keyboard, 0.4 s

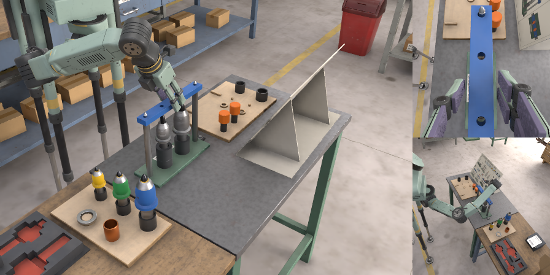R -88 612 1026, 27 89 38, 81 0 -58, 46. Base. Camera 1633, 1 59 81, 100 -2 0

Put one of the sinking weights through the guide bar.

> a1 r7 s2 x1
